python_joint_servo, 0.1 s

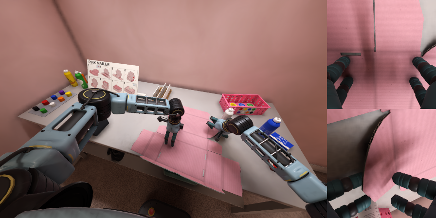R joints 45 38 -56 92 41 -64 -23, 599 -163 19, 51 16 -84, 27 90 34, 29, tips 18 -24 109, 19 21 108, -19 21 108, -19 -22 109. L joints 82 25 -101 89 -97 75 60, 472 73 15, -1 0 -100, 100 -9 -1, 95, tips 19 55 131, 19 -56 131, -19 -55 131, -19 55 131. Torso joints 669. Base. Head 17 45. Camera 129 23 572, 68 21 -70, 29 -96 0
right.servo_j([0.783, 0.661, -0.975, 1.601, 0.724, -1.109, -0.406])
right.gripper.move(0.029)
right.move_thumb(0.018, -0.024, 0.109)
right.move_index(0.019, 0.021, 0.108)
right.move_middle(-0.019, 0.021, 0.108)
right.move_ring(-0.019, -0.022, 0.109)
left.servo_j([1.435, 0.445, -1.772, 1.561, -1.689, 1.313, 1.050])
left.gripper.move(0.095)
left.move_thumb(0.019, 0.055, 0.131)
left.move_index(0.019, -0.056, 0.131)
left.move_middle(-0.019, -0.055, 0.131)
left.move_ring(-0.019, 0.055, 0.131)
torso.move(0.669)
base.move(0.000, 0.000, 0.000)
head.move(0.298, 0.782)

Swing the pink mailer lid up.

right.servo_j([0.828, 0.616, -0.927, 1.456, 0.943, -1.165, -0.509])
right.move_thumb(0.018, -0.023, 0.108)
right.move_index(0.019, 0.022, 0.108)
right.move_middle(-0.019, 0.022, 0.109)
right.move_ring(-0.019, -0.024, 0.109)
left.servo_j([1.422, 0.439, -1.786, 1.556, -1.708, 1.297, 1.058])
left.move_index(0.019, -0.056, 0.132)
left.move_middle(-0.019, -0.054, 0.132)
left.move_ring(-0.019, 0.054, 0.131)
torso.move(0.668)
head.move(0.296, 0.782)
